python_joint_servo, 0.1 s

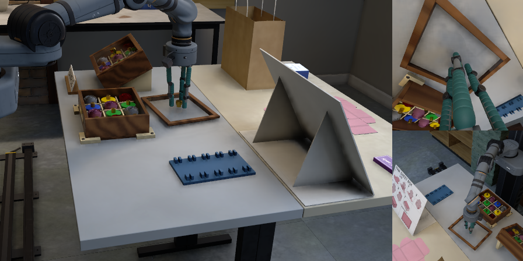R joints 1 -32 70 49 -20 71 -77, 647 260 831, 0 0 -100, 100 -3 0, 36. Torso joints 769. Base. Camera 231 -1197 1435, 28 86 -42, 96 -29 5
arm.servo_j([0.019, -0.567, 1.228, 0.854, -0.343, 1.243, -1.338])
arm.gripper.move(0.036)
torso.move(0.769)
base.move(0.000, 0.000, 0.000)

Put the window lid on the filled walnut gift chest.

arm.servo_j([0.018, -0.565, 1.228, 0.853, -0.343, 1.244, -1.339])
arm.gripper.move(0.000)
